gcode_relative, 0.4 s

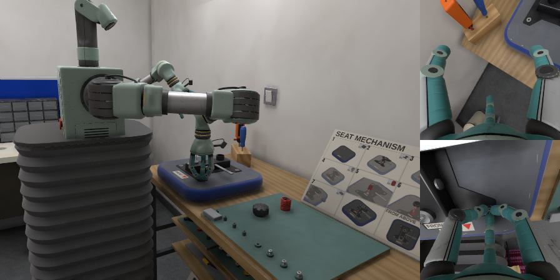R 393 -100 73, 0 0 -100, -55 -83 0, 5, tips 0 -12 146, 9 4 145, -9 4 145. L 536 306 266, 50 -31 -81, -51 -86 1, 142, tips 0 82 147, 71 -41 147, -71 -41 147. Base. Camera -96 -1061 479, 46 85 -24, 88 -47 3

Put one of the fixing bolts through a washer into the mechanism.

T1 G91 G1 X1.9 Y0.1 Z-1.0 A0.0 B0.0 C0.0 S0.0
T1 M100 (index) 1.3 0.2 0.6
